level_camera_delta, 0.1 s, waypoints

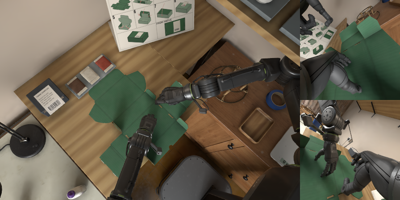R 104 815 243, -34 94 -3, -93 -35 -10, 26, tips 13 13 90, 13 65 91, 5 37 62, -9 34 56, -18 33 50. L 56 929 164, -1 100 2, -37 1 -93, 67, tips 12 2 104, 18 -78 106, 3 -77 105, -11 -79 102, -23 -80 90. Base. Camera 943, 6 95 30, 100 -6 0

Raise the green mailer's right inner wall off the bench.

R502502504500500500498t500502500i500497500m500500499r499500500l500500501 L499512499499499500485t501491501i500503500m500500500r500500500l500500500 B500500500
